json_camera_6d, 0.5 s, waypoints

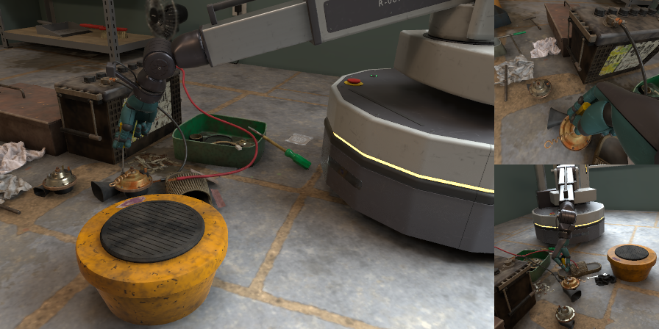R -292 -45 938, -28 96 0, -36 -11 93, 0, tips 20 51 119, 28 57 122, 4 31 111, -8 29 64, -17 31 57. Camera 517, 3 -89 -45
{"arm": {"position": [-0.292, -0.045, 0.938], "rotation": [-0.888, -0.258, -0.380, -0.364, -0.107, 0.925], "gripper": 0.000, "thumb": [0.020, 0.051, 0.119], "index": [0.028, 0.057, 0.122], "middle": [0.004, 0.031, 0.111], "ring": [-0.008, 0.029, 0.064], "little": [-0.017, 0.031, 0.057]}}

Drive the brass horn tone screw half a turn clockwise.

{"arm": {"position": [-0.294, -0.040, 0.934], "rotation": [-0.842, -0.246, -0.481, -0.482, -0.057, 0.874], "gripper": 0.000, "thumb": [0.017, 0.061, 0.114], "index": [0.021, 0.043, 0.117], "middle": [0.005, 0.042, 0.119], "ring": [-0.008, 0.029, 0.063], "little": [-0.016, 0.031, 0.057]}}
